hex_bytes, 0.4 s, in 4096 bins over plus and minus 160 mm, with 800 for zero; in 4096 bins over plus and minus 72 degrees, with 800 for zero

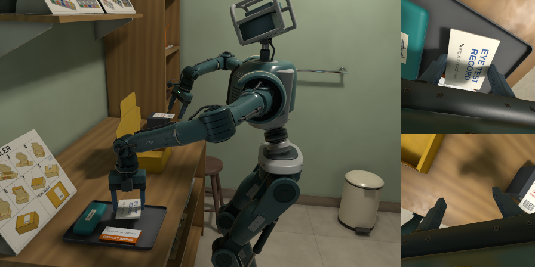R -115 481 1656, -36 93 5, -57 -26 78, 86. L -214 598 965, 0 100 0, 99 0 11, 74. Base. Camera 649, 1 34 94, 100 -2 0

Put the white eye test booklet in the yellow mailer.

80080080080080080038A80080463F800800800623800800800
